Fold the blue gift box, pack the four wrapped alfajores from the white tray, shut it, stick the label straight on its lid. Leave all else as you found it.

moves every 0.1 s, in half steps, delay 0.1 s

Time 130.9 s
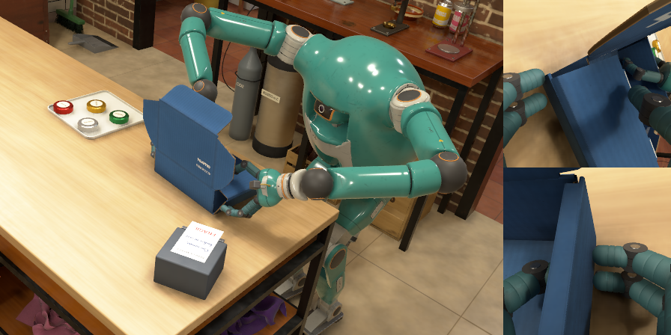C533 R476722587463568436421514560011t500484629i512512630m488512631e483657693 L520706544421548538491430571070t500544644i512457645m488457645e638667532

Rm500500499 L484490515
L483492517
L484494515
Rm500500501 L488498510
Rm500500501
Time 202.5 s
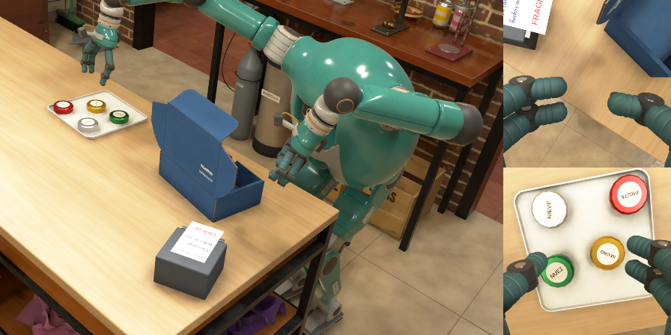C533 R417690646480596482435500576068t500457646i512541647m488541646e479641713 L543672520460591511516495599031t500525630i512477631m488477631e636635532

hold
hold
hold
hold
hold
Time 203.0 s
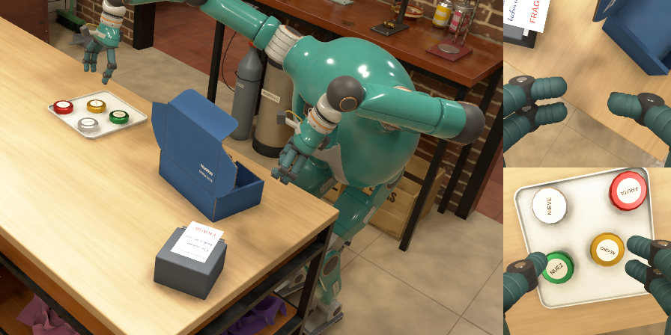C533 R418689647480596482435500576068t500457646i512541647m488541646e480641714 L544672520460591511516495599031t500525630i512477631m488477631e637635532

hold
R494504500500508500500
R487508500500518500500
R485512499500522500500
R485512499500522500500
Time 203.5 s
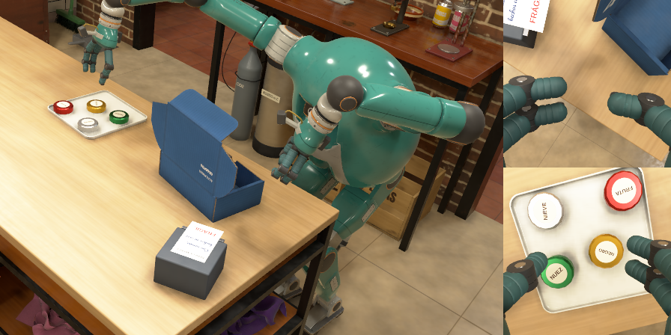C533 R416691647478596484443500582068t500457646i512541647m488541646e479642712 L544672520460591511516495599031t500525630i512477631m488477631e637635532

R483512500502520501500
R483512500502520501500
R484512498500522500500
R484512498499522502500
R483512500499520502500
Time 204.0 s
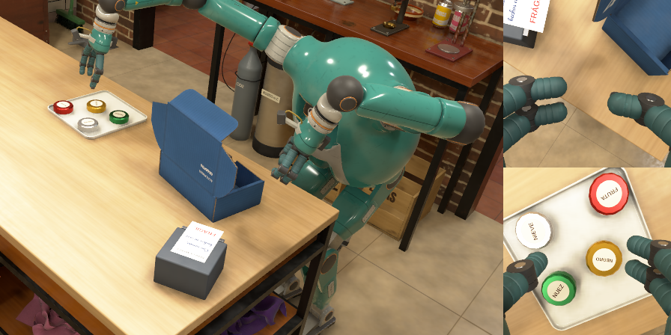C533 R411694647475596489461500592068t500457646i512541647m488541646e478643708 L544672520460591511516495599031t500525630i512477631m488477631e637635532

R483512500500520500500
R484514498500520500500
R482514498502522501500
R481514500502522501500
R481514500500520500500
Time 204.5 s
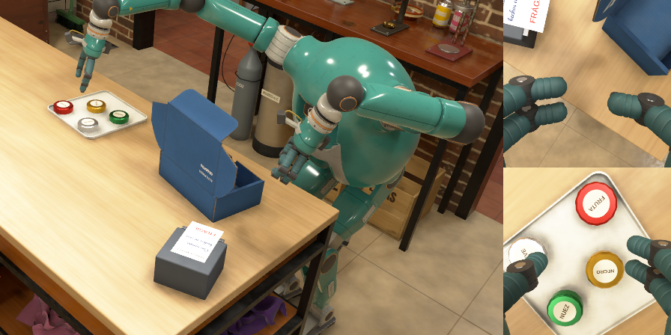C533 R407697647474596494477500597068t500457646i512541647m488541646e477644703 L544672520460591511516495599031t500525630i512477631m488477631e637635532

R481516500499520502500
R479518499499520502500
R479518499500520500500
R478518501502522501500
R477518500502522501500
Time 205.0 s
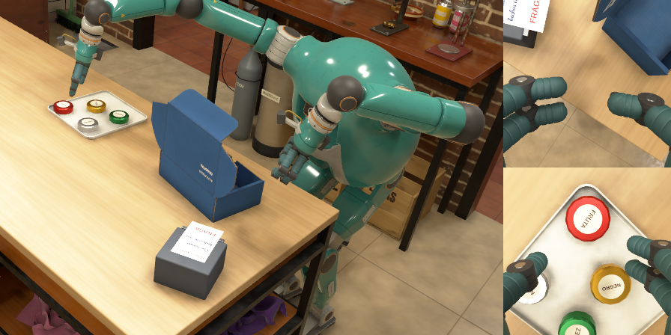C533 R401702647473596500499500600068t500457646i512541647m488541646e476647694 L544672520460591511516495599031t500525630i512477631m488477631e637635532

R479518499500520500500
R487512500
R496504501499504502500
hold
hold
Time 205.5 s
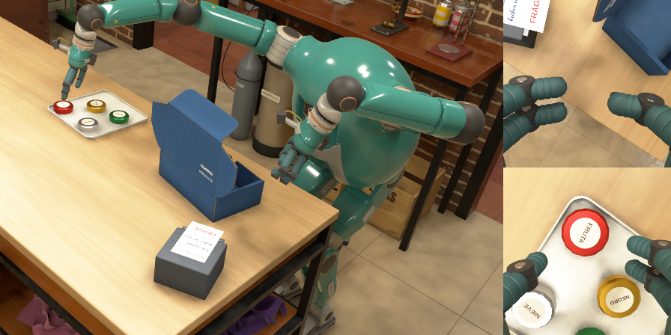C533 R398705647472596502508500600068t500457646i512541647m488541646e475650690 L544672520460591511516495599031t500525630i512477631m488477631e637635532

R488534498
R477564498
R477568498503498499500
R485548499
R492526497
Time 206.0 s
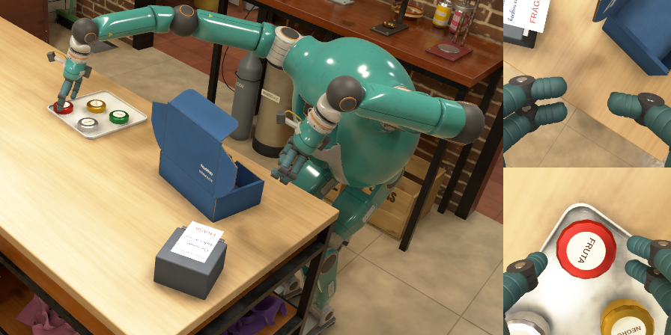C533 R394717646473596503507499600068t500457646i512541647m488541646e474658684 L544672520460591511516495599031t500525630i512477631m488477631e637635532

R497510497
R499508497
R499512497
R498514499
R500516500t500497500
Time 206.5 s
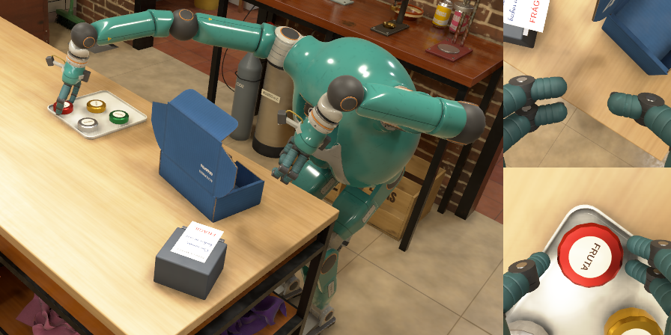C533 R394718646473596501507501600065t500459645i512541647m488541646e474659683 L544672520460591511516495599031t500525630i512477631m488477631e637635532

hold
Rt500496501
R500516500t500496501
hold
R500514500t500503501i500496500m500496500
R500508500t500504501i500495500m500495500
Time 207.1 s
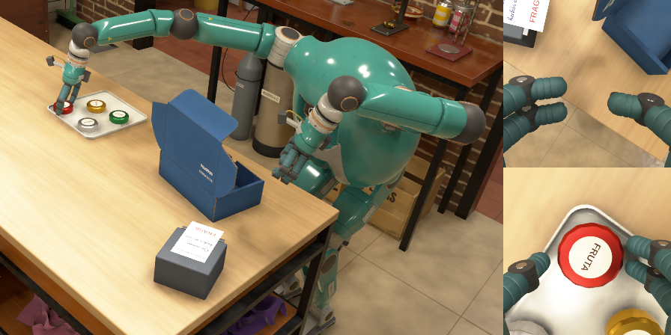C533 R394718646472596500507502600064t500459645i512541647m488541646e474659684 L544672520460591511516495599031t500525630i512477631m488477631e637635532

R500500500t500505501i500495500m500495500
Rt500505500i500495500m500495500
Rt500505500i500495500m500495500
Rt500505500i500495500m500495500
R500498500t500501500i500499500m500499500
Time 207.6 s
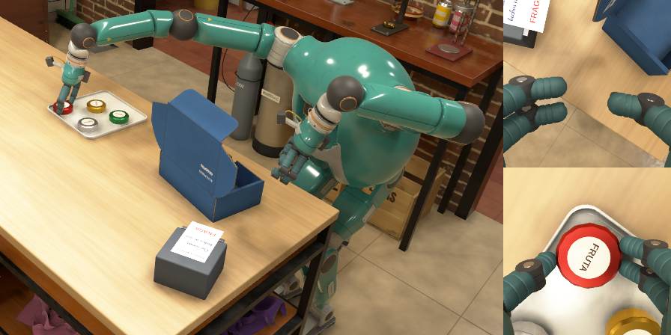C533 R394718646473596502507500600053t500465645i512535647m488535647e474659683 L544672520460591511516495599031t500525630i512477631m488477631e637635532

Rt500504499i500497499m500498499
Rt500507498i500495499m500495499
hold
Rt500507499m500494499
R504500499i500495499
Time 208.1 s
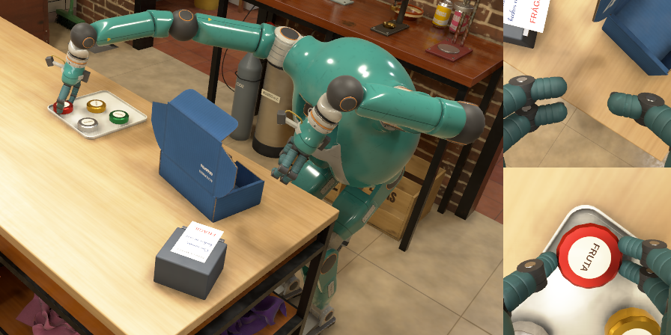C533 R394718646473596503507499600051t500467645i512534646m488535646e474659682 L544672520460591511516495599031t500525630i512477631m488477631e637635532

R508500501
R512500502
R517500500
R519500500e503480527
R519500500e504480525
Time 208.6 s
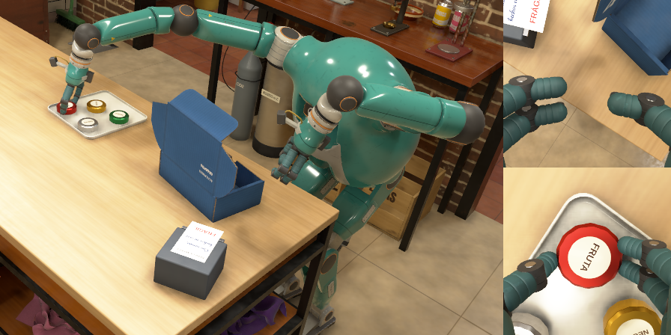C533 R397718646473596503507499600050t500467645i512533646m488535646e474657687 L544672520460591511516495599031t500525630i512477631m488477631e637635532

hold
R504500499
hold
hold
Rt500505499i500497500m500495499
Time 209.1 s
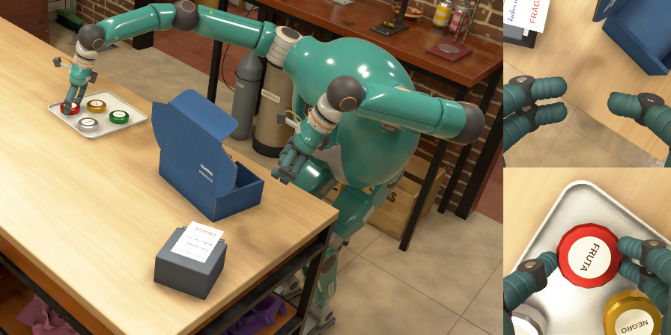C533 R399718646473596503507499600050t500467645i512533646m488535646e474654690 L544672520460591511516495599031t500525630i512477631m488477631e637635532

Rt500502500i500499500m500498500
R500500500t500499500i500501500m500501500
Rt500498500i500502500m500502500
Rt500497500i500504500m500504500
Rt500496500i500505500m500505500
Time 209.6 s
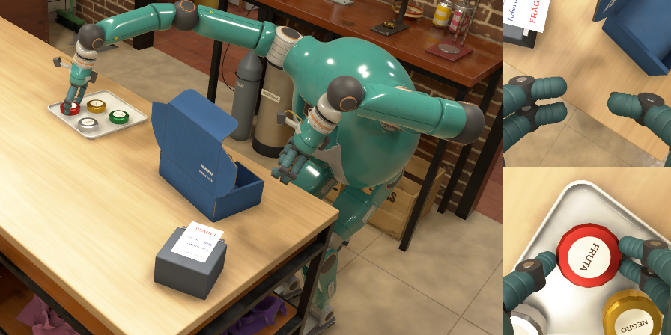C533 R399718646473596503507499600055t500464645i512535646m488537646e474654690 L544672520460591511516495599031t500525630i512477631m488477631e637635532

Rt500494500i500505500
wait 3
Rt500499500
hold
R500500500500502500500
R500504500500506500500
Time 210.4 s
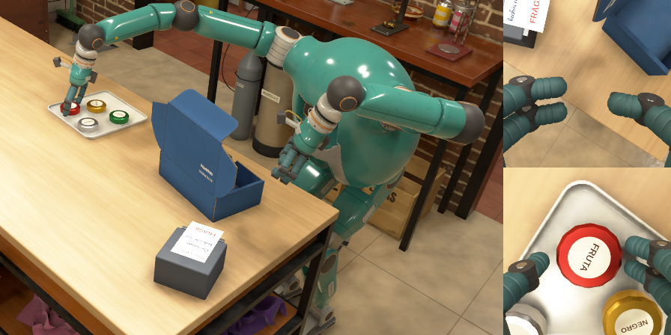C533 R399718646473596503507499600065t500458645i512540646m488540646e474654690 L544672520460591511516495599031t500525630i512477631m488477631e637635532

R500508500500510500500
R499512502500512500500
R499510502500510500500
R500506500500506500500
hold
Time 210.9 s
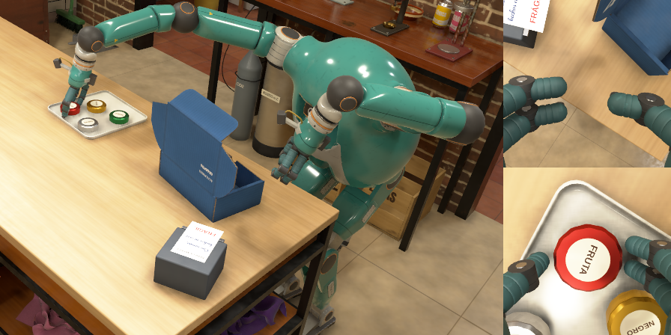C533 R399719646473596505515500599065t500458645i512540646m488540646e474655688 L544672520460591511516495599031t500525630i512477631m488477631e637635532

R502506501i500501501
Rm500501501
hold
Rt500504500i500496500m500496501
Rt500505500i500495499m500495500
Rt500505500
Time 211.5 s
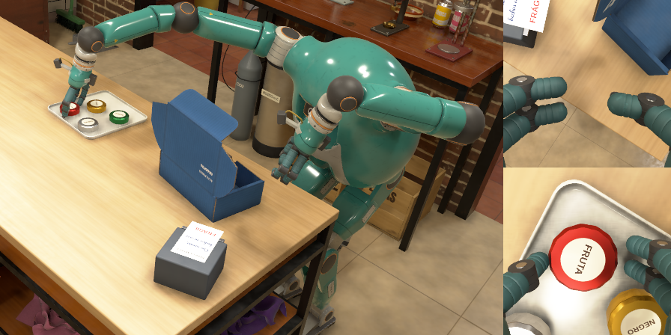C533 R399719646473596505516499599064t500459645i512540647m488540646e474655688 L544672520460591511516495599031t500525630i512477631m488477631e637635532

Rt500505500i500495500m500495500
Rt500505500i500495500
Rt500505500i500495500
Rt500502500i500499500m500498500
Rt500506499i500495500m500494500
Rt500510498i500492499m500491500
Rt500510498i500491499m500490500
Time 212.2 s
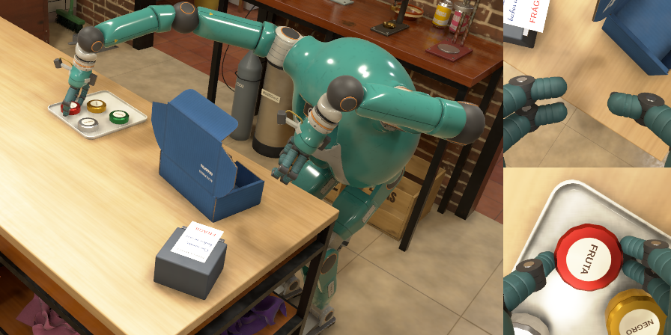C533 R399720646473596506516499599054t500466645i512535647m488538646e474655688 L544672520460591511516495599031t500525630i512477631m488477631e637635532

R499498496t500511498i500488498m500490499
R501460496i500487498
R506418496497498501500t500511498m500494499
R527404489497492501500
R555418477499484502500
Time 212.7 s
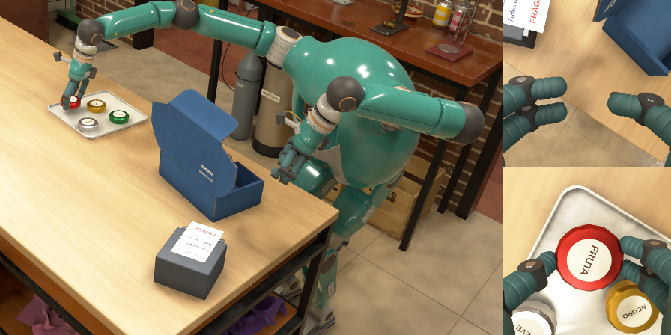C533 R400708646473596504515500599051t500467645i512534647m488534646e475649691 L544672520460591511516495599031t500525630i512477631m488477631e637635532

R578450467499478502500
R595478462499474504500e514462556
R602494460499472504500
R604496459499472502500
R603498456499472502500
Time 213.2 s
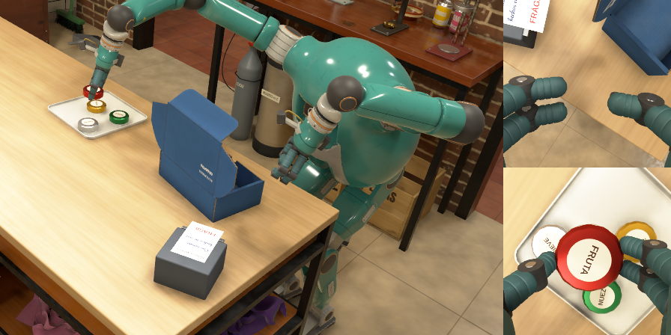C533 R423699636469595497493501600051t500467645i512534647m488534646e479640704 L544672520460591511516495599031t500525630i512477631m488477631e637635532

R602498458499472502500
R602498458499472502500
R602496458497472501500e506484500
R602498458497472501500e506482494
R602498460499470502500e505484487
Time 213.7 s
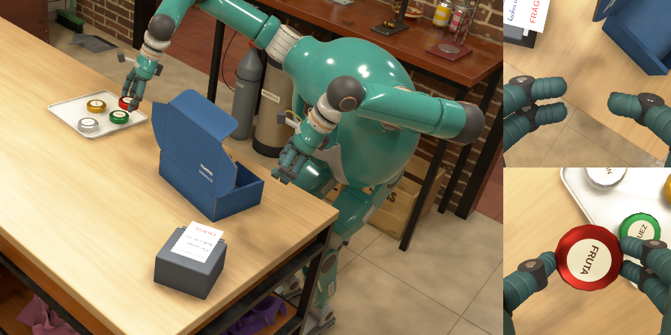C533 R451698625468594488467501594051t500467645i512534647m488534646e480636706 L544672520460591511516495599031t500525630i512477631m488477631e637635532

R602498460499470502500e504486478
R600496458499472502500
R599496455499474502500
R598496453499474502500
R594498447500478500500e510478438
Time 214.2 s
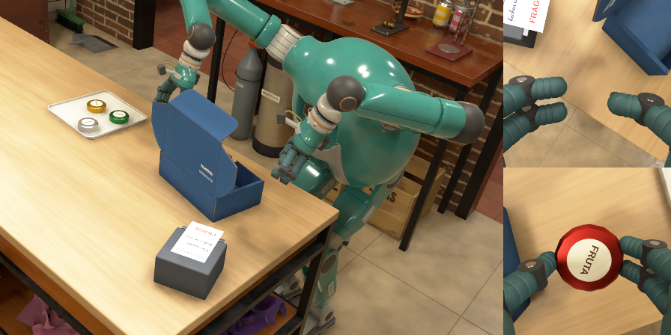C533 R478698613469593480444500583051t500467645i512534647m488535646e481632697 L544672520460591511516495599031t500525630i512477631m488477631e637635532

R589498436500484500500e515476423
R580500427500490500500e521480408
R572500418498494499500
R564504412
R553516413500500500500
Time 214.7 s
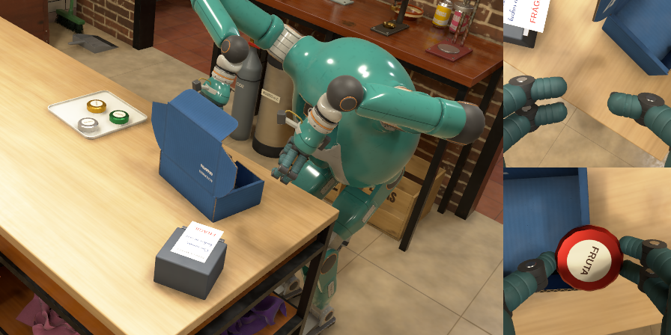C533 R501697594472593476435500576051t500467645i512534647m488535646e487628672 L544672520460591511516495599031t500525630i512477631m488477631e637635532

R520542422501500498500
R485568437e507540441
R462580452501500496500e499546457
R460574462
R469560474501500498500
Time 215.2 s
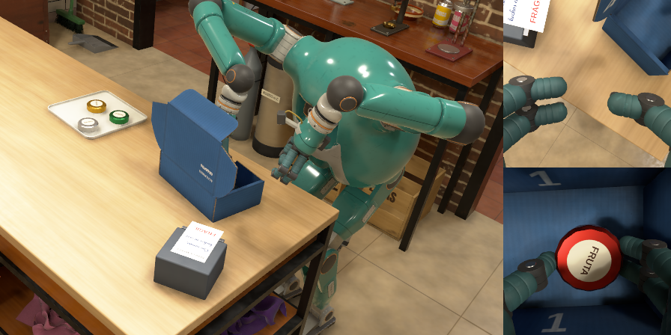C533 R501712576473594478435500576051t500467645i512534647m488535646e489638656 L544672520460591511516495599031t500525630i512477631m488477631e637635532

R478542484
R488520491
R494506498
hold
hold
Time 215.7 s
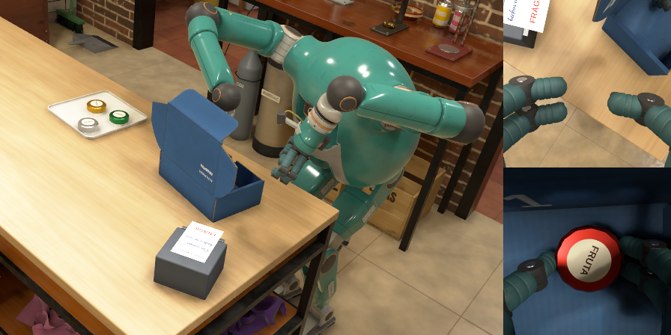C533 R497720573474594478435500576051t500467645i512534647m488534646e489642654 L544672520460591511516495599031t500525630i512477631m488477631e637635532

Rt500509499i500491499m500496500
Rt500503500i500497500m500498500
R500500500t500499500i500501500m500501500
Rt500498500i500502500m500502500
Rt500497500i500503500m500504500
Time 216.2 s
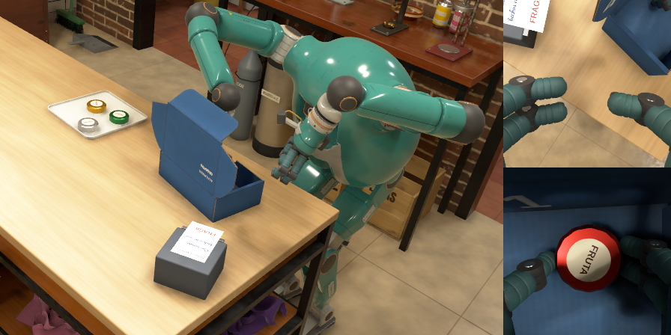C533 R497720573474594478435500576054t500465646i512536647m488536646e489642654 L544672520460591511516495599031t500525630i512477631m488477631e637635532

Rt500496500i500504500m500505500
Rt500493500i500506500m500508501
hold
hold
Rm500503500
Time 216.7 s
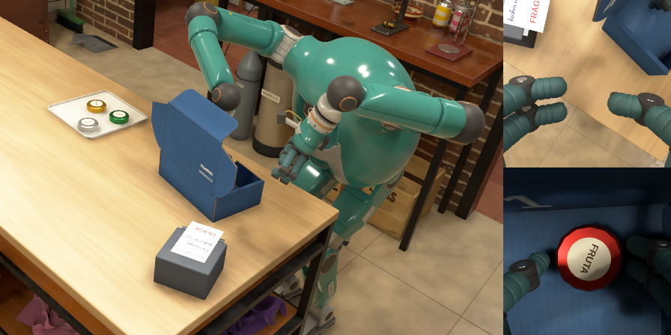C533 R497720573474594478435500576067t500458646i512541647m488542647e489642654 L544672520460591511516495599031t500525630i512477631m488477631e637635532

Rm500503500
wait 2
Rm500502500
R503494503
R519462518
R537428533497500501500m500498500
R546412544497500503500m500497500
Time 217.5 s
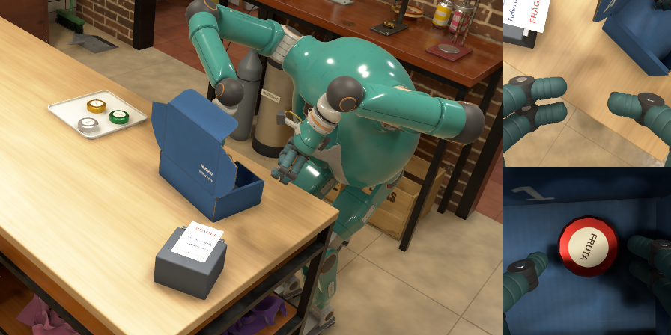C533 R501712576473594477435500576069t500457646i512542647m488545647e489637657 L544672520460591511516495599031t500525630i512477631m488477631e637635532

R539416552499500504500e507442545
R508436567e494456564
R475462580500500500500e478478585
R450484586500500500500e471494598
R437496586e471506602
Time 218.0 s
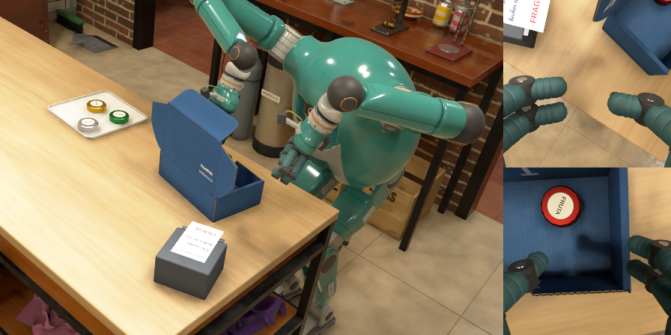C533 R501698593472593475435500576068t500457646i512542647m488543647e487628671 L544672520460591511516495599031t500525630i512477631m488477631e637635532

R430500583e473516603
R426504580503500499500e480520601
R420508573e488524593
R418508568503500497500e492526586
R415508565503500497500e497526578
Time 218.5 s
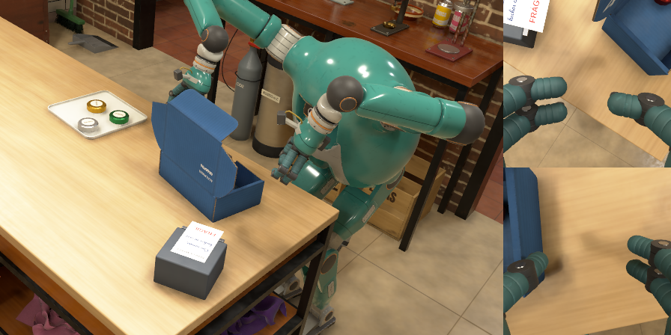C533 R481698614472593476435500576068t500457646i512542647m488543647e481632699 L544672520460591511516495599031t500525630i512477631m488477631e637635532

R411510564503500497500e500528570
R410510561503500497500e504526561
R410508561e506520553
R412510562503500499500
R412510562503500497500
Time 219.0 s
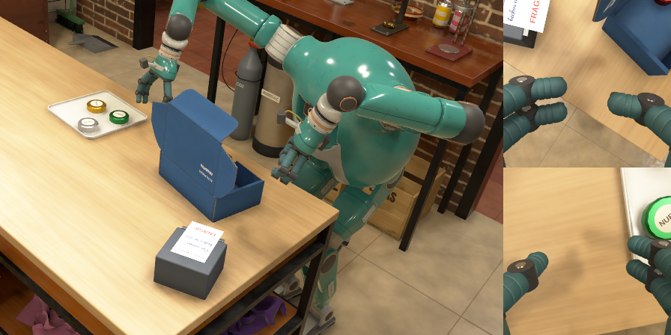C533 R455701633475594478435500576068t500457646i512542647m488543647e482640720 L544672520460591511516495599031t500525630i512477631m488477631e637635532

R412510562503500497500
R410508561503500499500
R410508561503500499500
R412508562503500497500
R412510562
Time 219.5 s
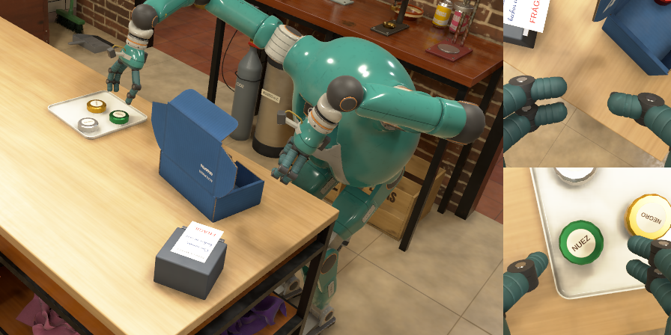C533 R433703648478596481434500576068t500457646i512542647m488543647e483644725 L544672520460591511516495599031t500525630i512477631m488477631e637635532

R416508557503500499500e495502490
R447504534
R483500511
hold
hold
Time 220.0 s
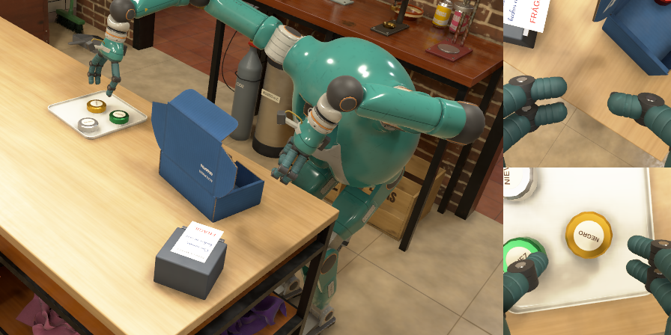C533 R419704658479596482434500575068t500457646i512542647m488543647e482645724 L544672520460591511516495599031t500525630i512477631m488477631e637635532

R493540495500502500500
R486576491
R486576491501502498500
R488552491
R495528496
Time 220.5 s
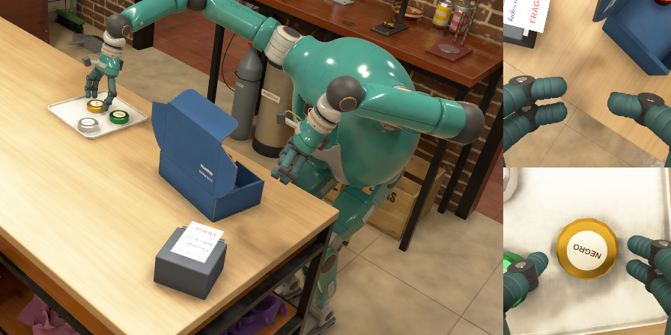C533 R416719656480596483435500576068t500457646i512542647m488543647e480648720 L544672520460591511516495599031t500525630i512477631m488477631e637635532

hold
hold
Rm500499500
R500502500t500504500i500496500m500496500
Rt500505500i500495500m500495500
Rt500505500
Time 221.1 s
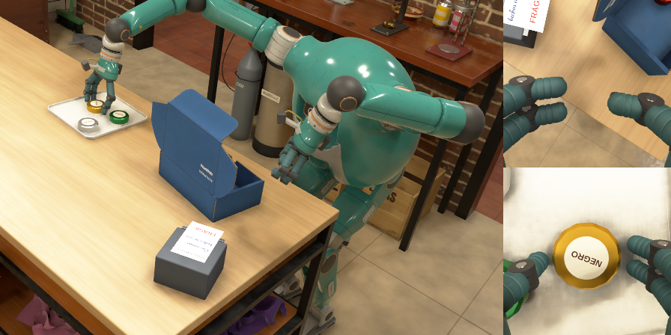C533 R416719656479596483435500576064t500460646i512540647m488542646e479649720 L544672520460591511516495599031t500525630i512477631m488477631e637635532

Rt500505500i500495500m500495501
Rt500505500i500495500m500495501
Rt500505500i500495500m500495500
Rt500501500i500499500
Rm500495500
Rm500495500
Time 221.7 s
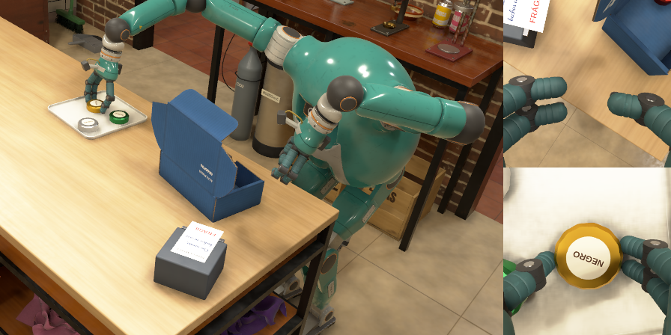C533 R416719656479596483435500576055t500464646i512536647m488537647e479649719 L544672520460591511516495599031t500525630i512477631m488477631e637635532

Rm500495500
Rm500495500
Rm500495500
Rm500495500
Rm500495500
Rt500505499i500496499m500498500
Rt500509498i500493498m500495499
R501496498t500513497i500491498m500492498
R503458499m500491499
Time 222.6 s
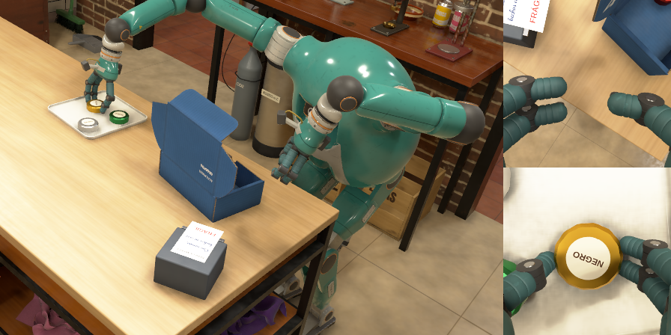C533 R416719656479596483435500576052t500466645i512535646m488534646e479649720 L544672520460591511516495599031t500525630i512477631m488477631e637635532

R506414496i500491499
R525402484499500502500
R548418468499500502500e514470509
R569450455497500501500
R583478447497500503500
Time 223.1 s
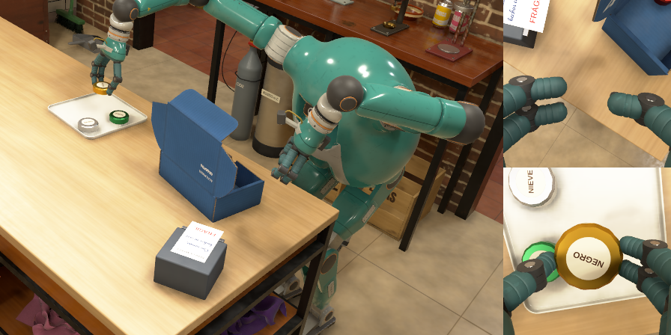C533 R426699649478596481435500576051t500466645i512535646m488533647e482643722 L544672520460591511516495599031t500525630i512477631m488477631e637635532

R589494443
R591496442497500501500
R592498440497500501500e500484483
R592498440497500503500
R591498442
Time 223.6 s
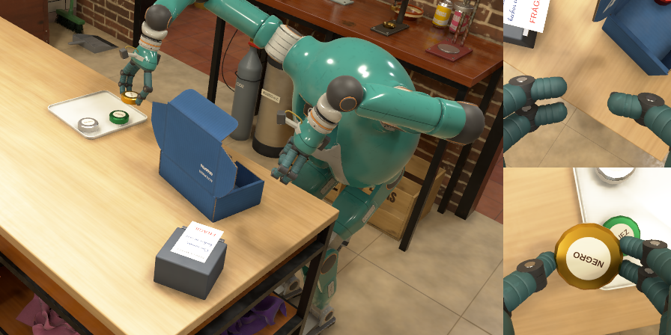C533 R450698634475595479436500577051t500466645i512535647m488533647e482639719 L544672520460591511516495599031t500525630i512477631m488477631e637635532

R591498443497500501500
R591498443497500503500
R591498442e497474444
R589498441497500501500e500470434
R590496439497500501500e503472427
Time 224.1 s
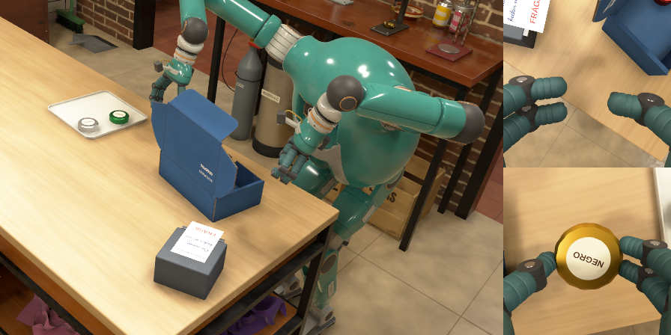C533 R475698618473594477436500576051t500466645i512535647m488533647e481634706 L544672520460591511516495599031t500525630i512477631m488477631e637635532

R587498436497500501500e506476419
R582498432499500502500e511474410
R578498426499500502500e516478402
R574498420e522484399
R570500417e528488399
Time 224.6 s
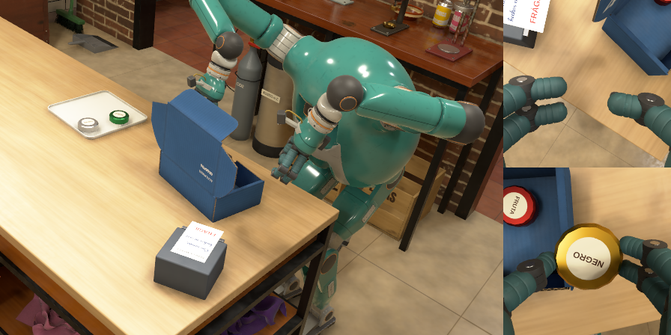C533 R497697599471593477436499577051t500466645i512535647m488533647e485628680 L544672520460591511516495599031t500525630i512477631m488477631e637635532

R567500416e535490402
R565500415e541494404
R565500413
R562506412
R550516414
